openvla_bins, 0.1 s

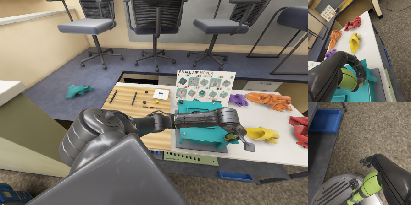R 259 783 532, -32 1 95, 83 47 28, 96, tips 15 -12 123, 21 106 124, 4 106 125, -13 107 122, -28 104 102. L 377 186 531, 2 69 73, -98 16 -13, 20, tips 16 -33 124, 24 -68 124, 5 -68 125, -9 -40 61, -21 -40 55. Base. Head 50 47. Camera 1425, 0 -69 -73

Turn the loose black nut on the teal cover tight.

128 128 128 128 128 128 255 128 128 128 128 128 128 128 128 128 128 128 128 128 128 128 128 128 128 128 137 137 12 128 128 128 128 128 128 128 128 128 127 128 127 128 128 127 128 128 128 128 128
